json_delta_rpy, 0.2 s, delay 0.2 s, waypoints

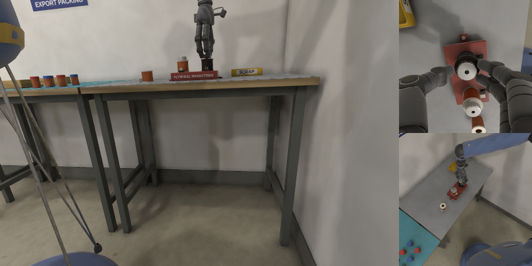R 796 -1 911, 1 0 -100, -92 -39 -1, 41, tips 0 -32 176, 15 31 178, -15 31 178. Base. Camera 107 -602 845, 68 66 -31, 69 -73 -5

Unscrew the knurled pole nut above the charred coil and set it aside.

{"arm": {"position": {"x": 0.1, "y": -1.3, "z": -0.9}, "rotation": {"roll": 0.1, "pitch": 0.2, "yaw": -45.8}, "thumb": {"thumb_x": 0.0, "thumb_y": 0.6, "thumb_z": 0.0}, "index": {"index_x": 0.0, "index_y": 0.1, "index_z": -0.1}, "middle": {"middle_x": 0.0, "middle_y": 0.4, "middle_z": -0.1}}, "base": {"forward": -0.2, "left": 0.3, "turn_left": 0.0}}
